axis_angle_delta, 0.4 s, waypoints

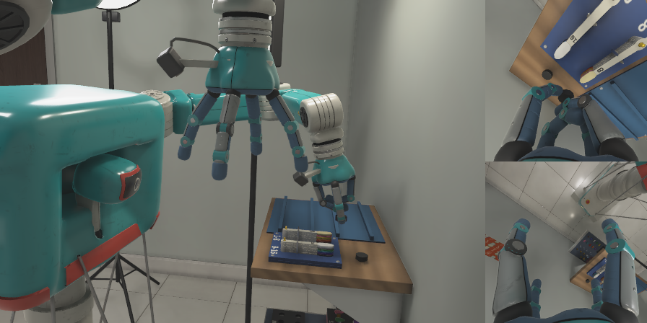R 405 -141 257, 0 0 -100, 0 100 0, 126, tips 0 -73 123, 72 0 123, 0 72 123, -72 0 123. L 510 229 76, 25 4 -97, -96 -14 -25, 0, tips 0 -12 103, 16 0 123, 0 16 78, -16 0 123. Base. Camera 546 -604 355, -28 94 -21, 96 29 3

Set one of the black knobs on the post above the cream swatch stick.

right position: 0.0 0.0 0.0
left position: -9.5 -0.1 -0.1; rotation: -0.19 0.98 0.05 0.3; thumb: 0.0 -0.2 -0.3; index: -0.5 0.0 -0.2; middle: 0.0 0.1 0.2; ring: 0.6 0.0 -0.2
base: 0.0 0.0 0.0
